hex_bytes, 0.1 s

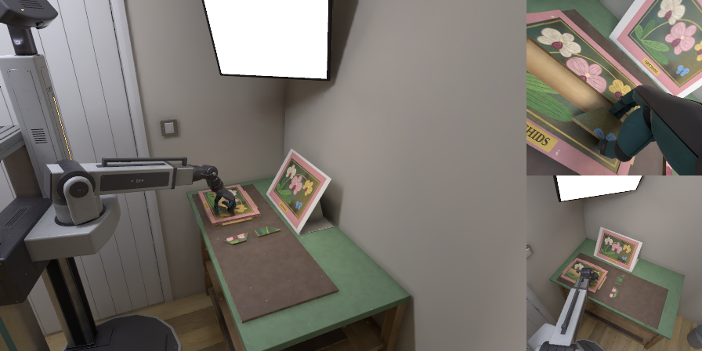R -195 815 1341, -20 98 -8, 91 22 36, 46, tips 15 13 123, 24 74 123, 6 74 123, -8 29 64, -17 31 56. Base. Camera 868, 0 42 91, 100 0 0

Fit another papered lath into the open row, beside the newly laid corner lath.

8067F07EA74B80D7FE8008008008008008008008008008008008007E9800800800800800800
